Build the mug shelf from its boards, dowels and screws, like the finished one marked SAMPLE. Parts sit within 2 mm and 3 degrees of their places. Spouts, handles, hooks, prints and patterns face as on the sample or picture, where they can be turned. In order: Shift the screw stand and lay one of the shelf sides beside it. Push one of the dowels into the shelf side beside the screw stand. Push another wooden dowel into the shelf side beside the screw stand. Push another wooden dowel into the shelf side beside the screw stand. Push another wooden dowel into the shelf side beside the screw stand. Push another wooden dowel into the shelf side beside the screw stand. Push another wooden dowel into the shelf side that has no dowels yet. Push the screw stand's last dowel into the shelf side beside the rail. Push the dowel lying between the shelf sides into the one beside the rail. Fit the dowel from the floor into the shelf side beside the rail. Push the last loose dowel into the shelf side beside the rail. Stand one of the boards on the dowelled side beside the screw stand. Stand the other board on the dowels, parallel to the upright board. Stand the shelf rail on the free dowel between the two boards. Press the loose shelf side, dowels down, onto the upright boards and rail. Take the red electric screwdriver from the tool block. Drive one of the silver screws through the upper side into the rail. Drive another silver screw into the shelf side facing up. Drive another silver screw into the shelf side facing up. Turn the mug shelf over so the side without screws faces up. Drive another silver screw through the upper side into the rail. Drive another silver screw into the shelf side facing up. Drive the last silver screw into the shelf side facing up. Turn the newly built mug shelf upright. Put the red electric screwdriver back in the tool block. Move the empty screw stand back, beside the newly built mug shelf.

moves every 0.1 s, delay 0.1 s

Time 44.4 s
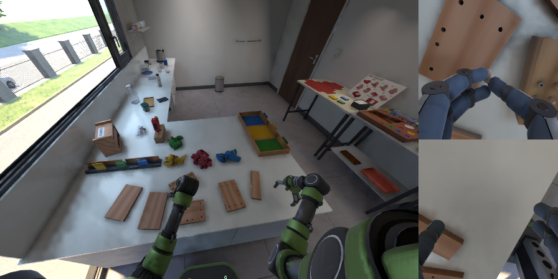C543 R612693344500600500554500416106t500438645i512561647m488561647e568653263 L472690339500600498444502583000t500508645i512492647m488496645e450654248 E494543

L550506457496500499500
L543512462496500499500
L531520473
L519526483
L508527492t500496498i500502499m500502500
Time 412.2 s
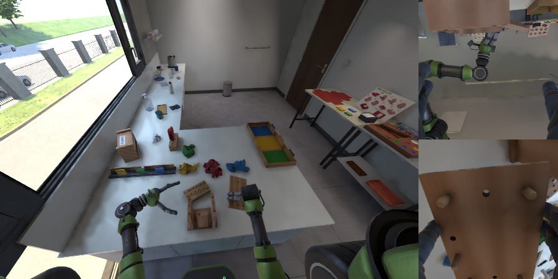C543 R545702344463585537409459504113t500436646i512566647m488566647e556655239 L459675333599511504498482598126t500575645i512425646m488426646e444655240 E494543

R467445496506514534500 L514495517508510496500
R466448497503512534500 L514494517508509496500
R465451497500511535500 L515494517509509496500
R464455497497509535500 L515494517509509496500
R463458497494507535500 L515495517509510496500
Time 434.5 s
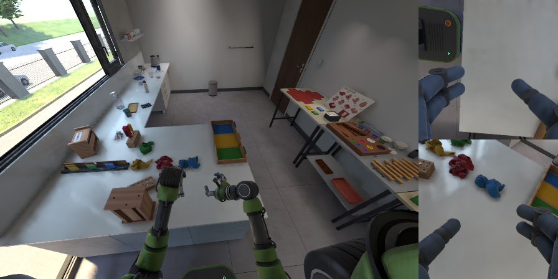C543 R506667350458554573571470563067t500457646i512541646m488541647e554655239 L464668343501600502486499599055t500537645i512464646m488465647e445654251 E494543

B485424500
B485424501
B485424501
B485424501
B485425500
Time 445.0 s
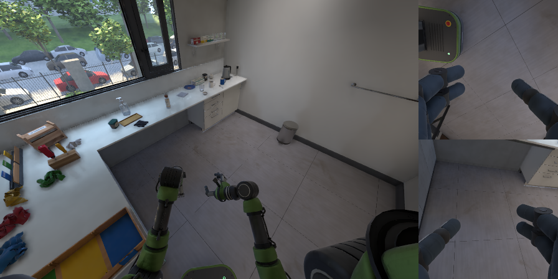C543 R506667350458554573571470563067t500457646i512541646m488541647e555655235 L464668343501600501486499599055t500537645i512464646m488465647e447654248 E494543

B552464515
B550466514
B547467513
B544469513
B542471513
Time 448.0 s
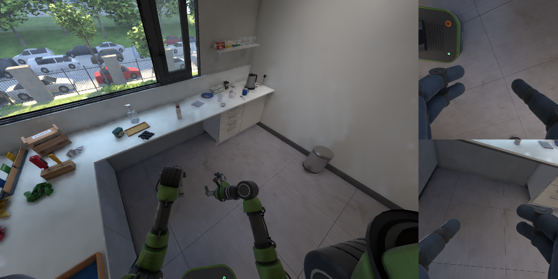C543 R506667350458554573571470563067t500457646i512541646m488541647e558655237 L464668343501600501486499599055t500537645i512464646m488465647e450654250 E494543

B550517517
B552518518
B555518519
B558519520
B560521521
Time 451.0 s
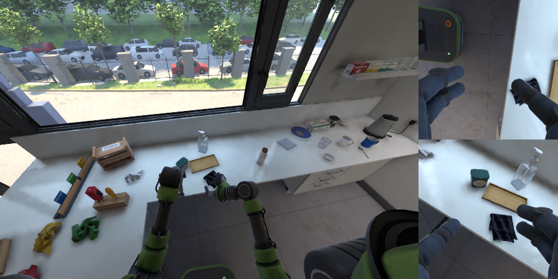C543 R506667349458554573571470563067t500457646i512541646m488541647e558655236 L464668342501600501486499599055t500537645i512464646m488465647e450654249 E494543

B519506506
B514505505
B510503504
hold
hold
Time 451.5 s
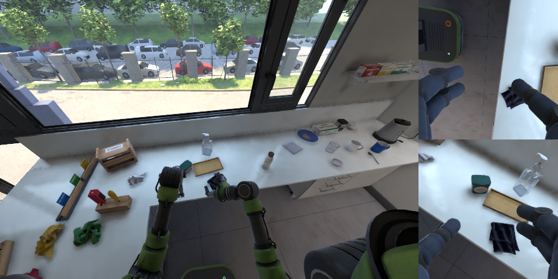C543 R506667349458554573571470563067t500457646i512541646m488541647e558655237 L464668342501600501486499599055t500537645i512464646m488465647e449654250 E494543

hold
hold
hold
hold
L498500500500499499500
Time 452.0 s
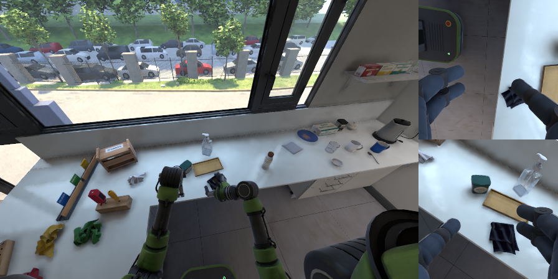C543 R506667350458554573571470563067t500457646i512541646m488541647e557655239 L464668343501600501486499599055t500537645i512464646m488465647e449654251 E494543

L494500499501494496500
L489500498501487492500
L482500498502477486500
L476501498503470481500
L471502499503465478500
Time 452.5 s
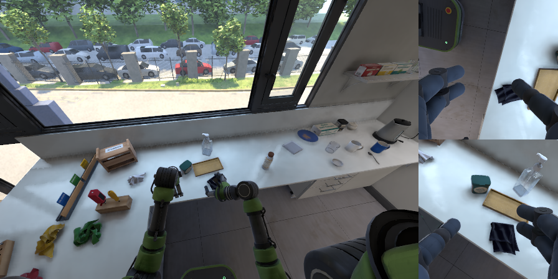C543 R506667350458554573571470563067t500457646i512541646m488541647e557655239 L460668343511599504470500595055t500537645i512464646m488465647e448654249 E494543

L469502499504463477500
L469502499504462477500
L469502498504462477500
L469502498504462477500
L470502497504462477500
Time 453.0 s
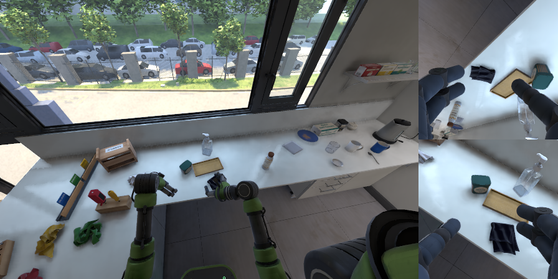C543 R506667350458554573571470563067t500457646i512541646m488541647e557655239 L449669343537590522427513567055t500537645i512464646m488465647e446655243 E494543

L470502498504462477500
L470502498504462477500
L469503498505462477500
L469503498505462477500
L470503498505462477500
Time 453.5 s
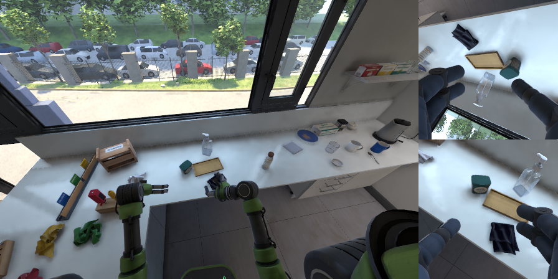C543 R506667350458554573571470563067t500457646i512541646m488541647e557655239 L436670344545574550411539523055t500537645i512464646m488465647e446655235 E494543

L470502498505462477500
L470503498505462477500
L469503498506462477500
L469503499506462477500
L468503499507462477500
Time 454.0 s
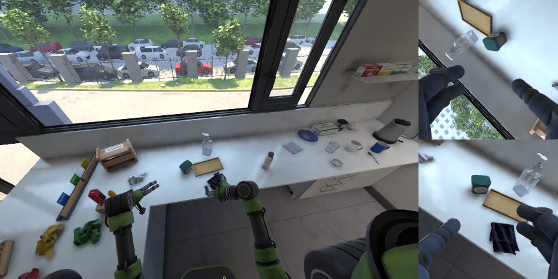C543 R506667350458554573571470563067t500457646i512541646m488541647e557655239 L423671344532555577428567482055t500537645i512464646m488465647e449655229 E494543

L468502499507462477500
L468503499507462477500
L467502499507462477500
L467502500508462477500
L467502500508462477500
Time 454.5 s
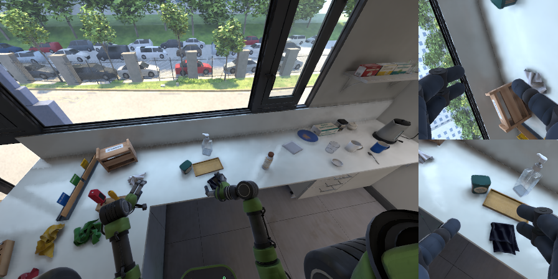C543 R506667350458554573571470563067t500457646i512541646m488541647e557655239 L409672345501541591472588461055t500537645i512464646m488465647e451654226 E494543

L469502500508464478500
L477501500506474484500
L487500499
hold
hold
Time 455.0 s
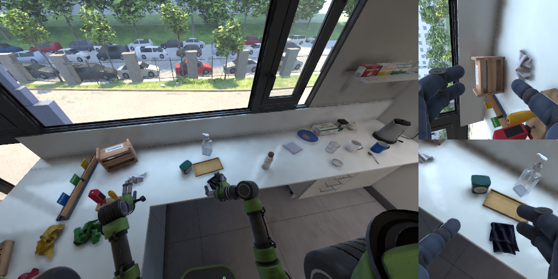C543 R506667350458554573571470563067t500457646i512541646m488541647e557655239 L398673345475536590508593465055t500537645i512464646m488465647e451654227 E494543

hold
hold
hold
L501499499
L502499499
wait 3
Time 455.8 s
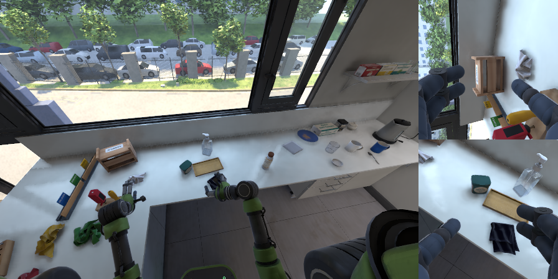C543 R506667350458554573571470563067t500457646i512541646m488541647e557655239 L398673345475536590508593465055t500537645i512464646m488465647e451654227 E494543

L489500500503488492500
L478501500506476484500
L468502501508467478500
L466502501509464476500
L465501502509463476500
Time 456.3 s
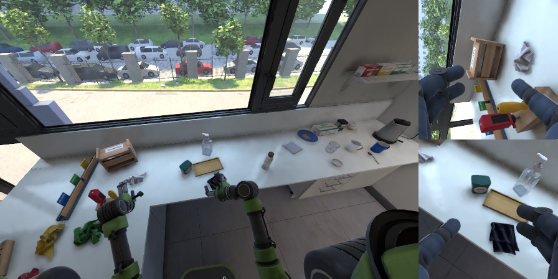C543 R506667350458554573571470563067t500457646i512541646m488541647e557655239 L391673345458536583532592476055t500537645i512464646m488465647e450655229 E494543

L465501502510463476500
L465500502510463476500
L465500502510464476500
L465500502510464475500
L465500502510464475500
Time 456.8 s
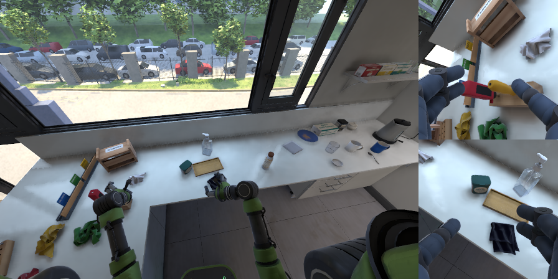C543 R506667350458554573571470563067t500457646i512541646m488541647e557655239 L375674346434546560565575514055t500537645i512464646m488465647e445655238 E494543

L465500502510464475500
L465500502510464474500
L465500502509464474500
L465499501509465474500
L466499501509465474500
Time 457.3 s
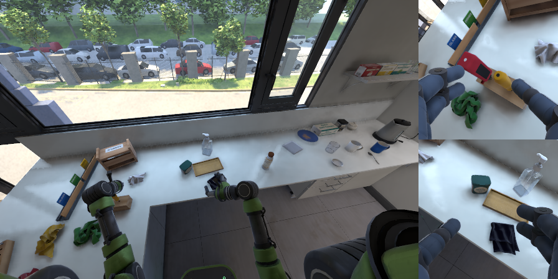C543 R506667350458554573571470563067t500457646i512541646m488541647e557655239 L360675347431565531568544559055t500537645i512464646m488465647e437654250 E494543

L466499501509465473500
L466499502508465473500
L466499502508465473500
L466499501507466472500
L466500501506466472500
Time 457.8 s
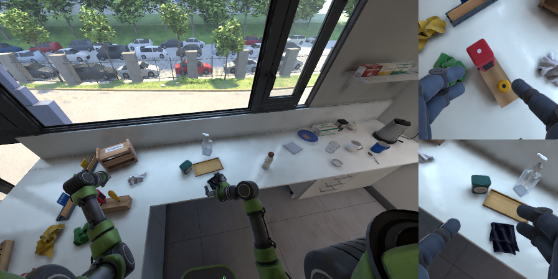C543 R506667350458554573571470563067t500457646i512541646m488541647e558655238 L346676347451587510541513590055t500537645i512464646m488465647e424649263 E494543

L467499501505466471500
L468500500504467471500
L471504500503469472500
L475510499502474475500
L483516499501482483500
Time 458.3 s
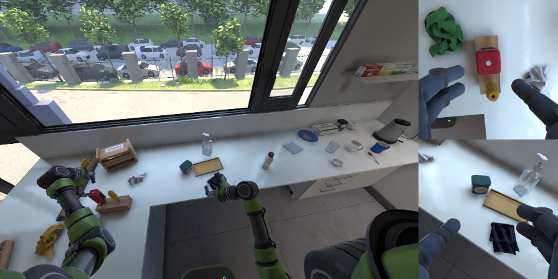C543 R506667350458554573571470563067t500457646i512541646m488541647e558655238 L334677348488599500497499600055t500537645i512464646m488465647e406638273 E494543

L492519499500490491500
L498515499
L501508499
hold
hold
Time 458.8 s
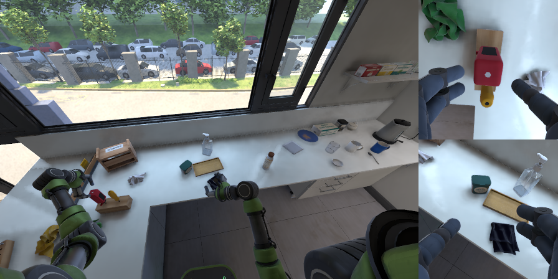C543 R506667350458554573571470563067t500457646i512541646m488541647e558655238 L330683348500600500484501599055t500537645i512464646m488465647e400633275 E494543

hold
hold
L501505499501500500500
L501512500501501500500
L502523499
L502531500
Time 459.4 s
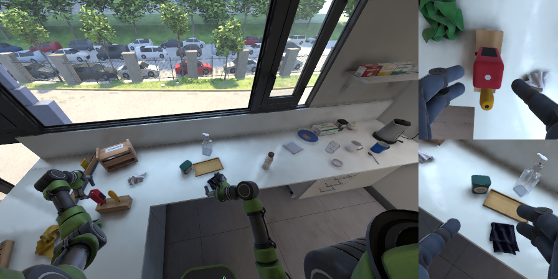C543 R506667350458554573571470563067t500457646i512541646m488541647e558655238 L330686348500600500485500599055t500537645i512464646m488465647e400633275 E494543

L502537499
L501539499
L501540499
L501539499
L501536499
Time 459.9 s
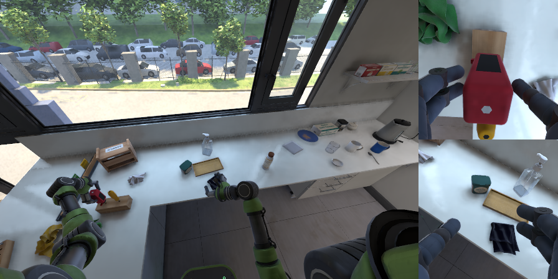C543 R506667350458554573571470563067t500457646i512541646m488541647e558655238 L330702348500600500485500599055t500537645i512464646m488465647e399633276 E494543

L501530499
L501522499
L502515499
L501507499
hold
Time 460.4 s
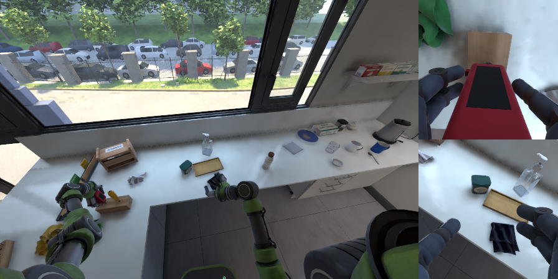C543 R506667350458554573571470563067t500457646i512541646m488541647e558655238 L330713348500600500485500599055t500537645i512464646m488465647e396629278 E494543

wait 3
L502500499
L502501499
L502502499
L501503499
L501499499
hold
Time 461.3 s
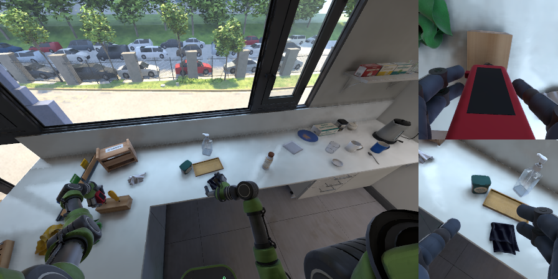C543 R506667350458554573571470563067t500457646i512541646m488541647e558655239 L330714348500600500485500599055t500537645i512464646m488465647e396629279 E494543

hold
hold
hold
hold
hold
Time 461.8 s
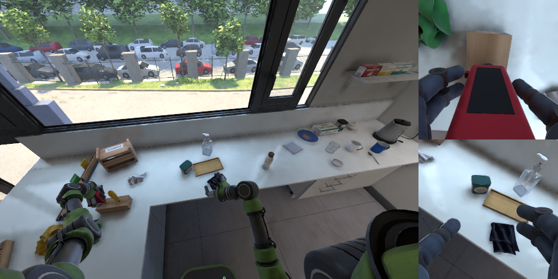C543 R506667350458554573571470563067t500457646i512541646m488541647e558655238 L330714348500600500485500599055t500537645i512464646m488465647e396629278 E494543

hold
Li500500501
hold
Lt500495500i500505500m500505500
hold
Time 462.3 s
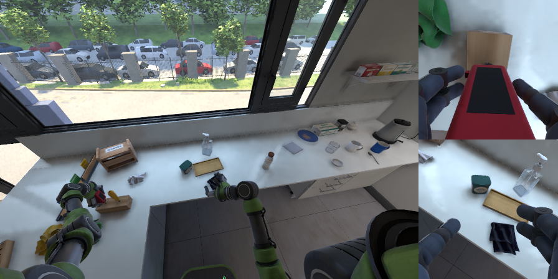C543 R506667350458554573571470563067t500457646i512541646m488541647e558655238 L330714348500600500485500599056t500537645i512464647m488465647e396629279 E494543

L502499498i500506499m500505500
Lt500496500i500505500m500505500
Lt500496500i500505500m500505500
Lt500496500i500505500m500505500
Lt500496500i500505500m500505500
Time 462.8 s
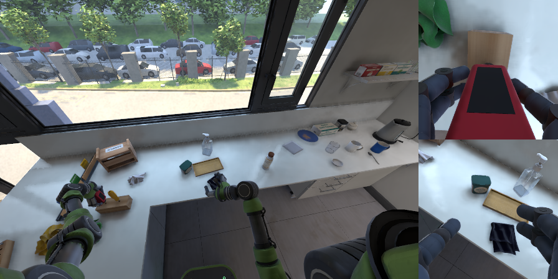C543 R506667350458554573571470563067t500457646i512541646m488541647e558655238 L330714348500600500485500599043t500531645i512471647m488471647e396629278 E494543

Lt500501500i500501500m500501500
Lt500489497i500509498m500509498
Lt500474490i500520493m500520493
Lt500462482i500530488m500530488
Lt500464482
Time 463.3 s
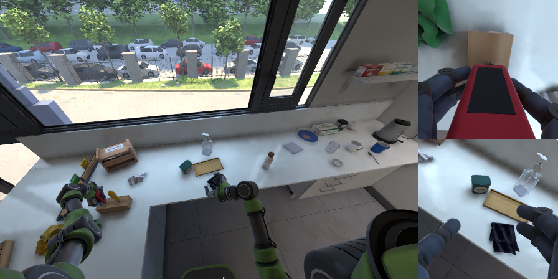C543 R506667350458554573571470563067t500457646i512541646m488541647e558655238 L330714348500600500485500599037t500528645i512473646m488474647e396629278 E494543

Lt500464483i500530489m500530488
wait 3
L501490499
R502499498501500499500 L501481499
L501469500
R503498497501499498500 L501462499
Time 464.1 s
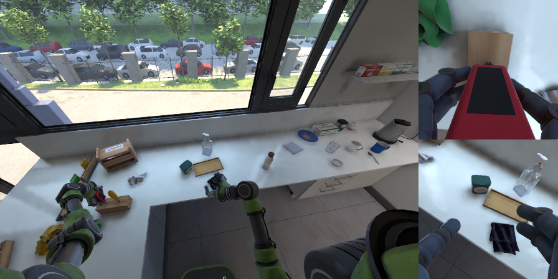C543 R507667350458554573571469563067t500457646i512541646m488541647e558655238 L331712348500600500485500599035t500527644i512474646m488475646e397630277 E494543

R503498496501499498500 L501457499
R503498496501499497500 L502456499
R503498496502499497500 L505455500501501502500
R503497496502498497500 L510455501503502503500
R503497495502498496500 L521451505506504508500
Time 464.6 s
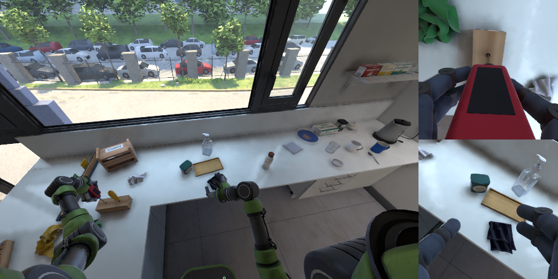C543 R507666349459554573569466564067t500457646i512541646m488541647e558655238 L331696348500600501485499599035t500527644i512474646m488475646e400634275 E494543

R504497495502498496500 L532448508510505512500
R505497494502498495500 L542445510512507515500
R506497494503498495500 L546444511513508516500
R505496493503498494500 L547444511513509516500
R504496493503498494500 L547447512512509515500
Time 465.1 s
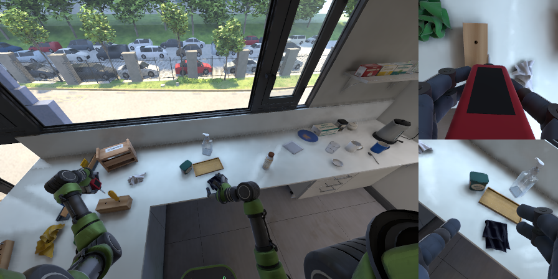C543 R508665347461555574565460564067t500457646i512541646m488541647e558654237 L343676352484598514494485599035t500527644i512474646m488475646e414644268 E494543

R504496493503497493500 L549450513511509513500
R505496493503497493500 L551453515509510511500
R505496493504497493500 L554456515508510509500
R505496493504497493500 L556459516507511508500
R505495493504497493500 L558463516507512507500
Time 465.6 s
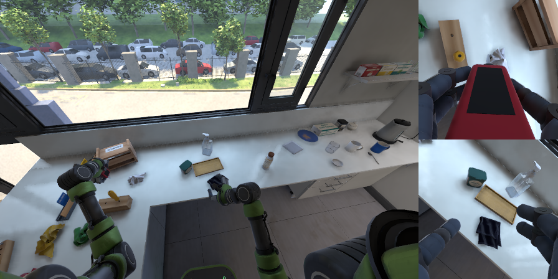C543 R510664345463555575558451565067t500457646i512541646m488541647e559654235 L362655358469590532512470595035t500527644i512474646m488475646e426649263 E494543

R505496493503497493500 L560467517506513506500
R505495492503498493500 L562472518504513505500
R505496492503497493500 L564478519503514504500
R505496493504497493500 L565485520501514504500
R505496493504497493500 L566491520500514503500
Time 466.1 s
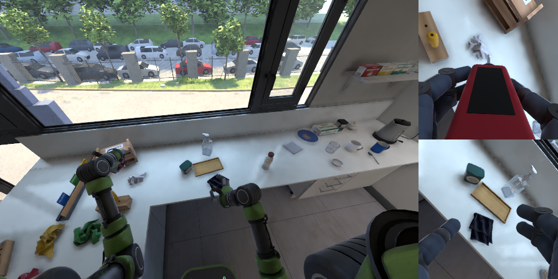C543 R511662342466555576550442564067t500457646i512541646m488541647e560654233 L387642366468584544531465588035t500527644i512474646m488475646e432650263 E494543

R504496493503498494500 L566498521498514502500
R504496493503498494500 L566504520496515501500
R503496494503498495500 L564512520494515500500
R503497495503498495500 L563518520493514500500
R503498495502498496500 L561524520491513500500
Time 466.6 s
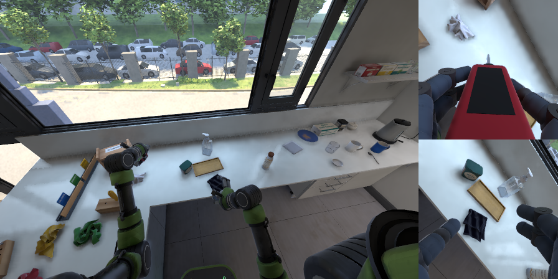C543 R513661340468554578542435563067t500457646i512541646m488541647e561654232 L414642375475584547550470581035t500527644i512474646m488475646e438650266 E494543

R503498495502498496500 L559529519490513500500
R503497495501499496500 L556535518487512500500
R502497496501499496500 L553539517486512500500
R502498496501499497500 L549539516486510500500
R501499497502499498500 L544537514487509500500
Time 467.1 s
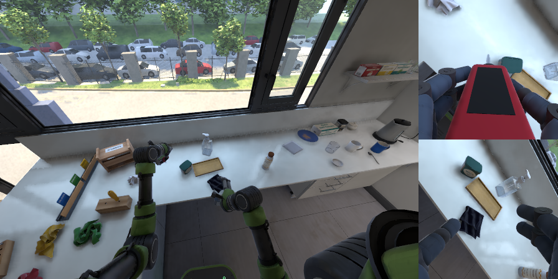C543 R514660338469554578536431562067t500457646i512541646m488541647e561653231 L438656383482591537564482575035t500527644i512474646m488475646e443648273 E494543

R501499497 L535530511489507500500
R501498497501499499500 L525522507492506500500
L514512503
L506504500498502500500
hold
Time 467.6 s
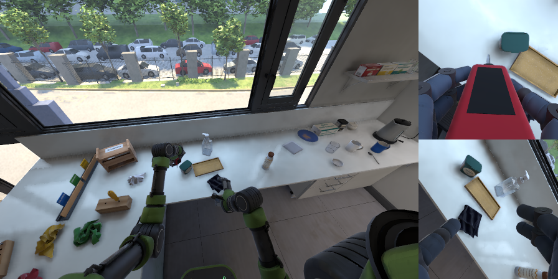C543 R514660337470554579534429562067t500457646i512541646m488541647e561653229 L452668388484596525571494570035t500527644i512474646m488475646e446645280 E494543

hold
hold
L500498499
hold
hold
L499498499
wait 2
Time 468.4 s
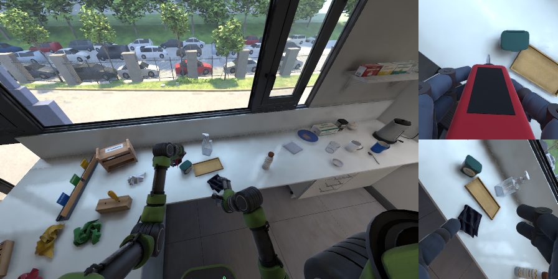C543 R514660338470554579534429562067t500457646i512541646m488541647e561653230 L452669388485596524572494569035t500527644i512474646m488475646e447644280 E494543

hold
hold
B497499499
B493497498
B487495496
B481493494
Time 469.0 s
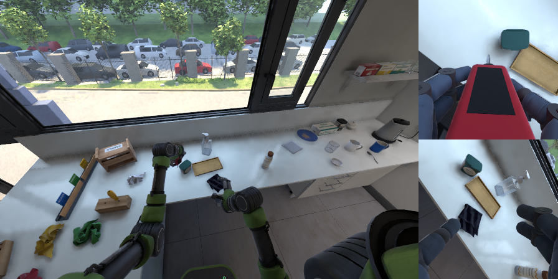C543 R514660337470554578534429562067t500457646i512541646m488541647e562653229 L453669387485596524572494569035t500527644i512474646m488475646e447644280 E494543

B474491491
B469489490
L502497497 B464487488
B460486487
B455484485
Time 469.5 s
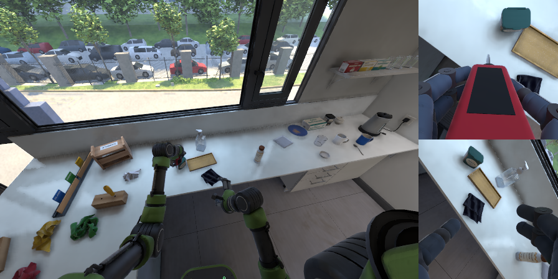C543 R514659337470554579534429562067t500457646i512541646m488541647e561653231 L452668387485596524572494569035t500527644i512474646m488475646e446645281 E494543

Lt500465484i500530488 B451483484
B446481482
B443480481
B439478479
B436477478
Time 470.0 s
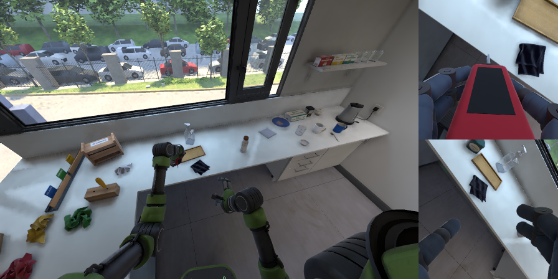C543 R514660337470554579534429562067t500457646i512541646m488541647e560653232 L453669387485596524572494569035t500527644i512474646m488475646e445644282 E494543

B432476478
B430476477
B429475476
B428475476
B426475476
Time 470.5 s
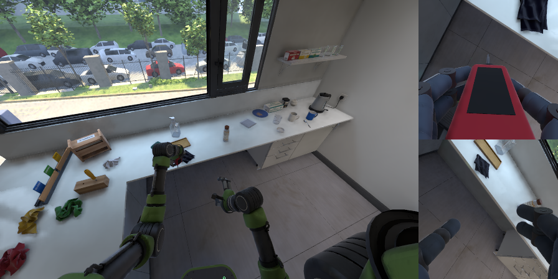C543 R514659337469554579534429562067t500457646i512541646m488541647e560653233 L452668388485596524572494569035t500527644i512474646m488475646e444644283 E494543

B425475475
B425474475
B426474476
B427474476
B428475476
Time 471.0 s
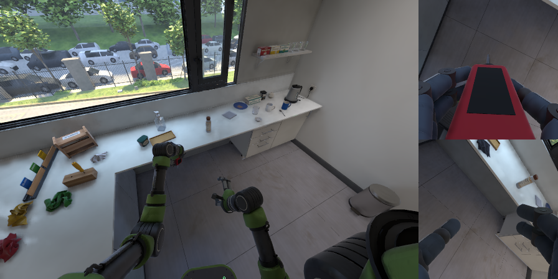C543 R514659338469554579534429562067t500457646i512541646m488541647e559653234 L452668388484596524572494569035t500527644i512474646m488475646e444644284 E494543

B429475476
B431476477
B434477478
B437478479
B441479480
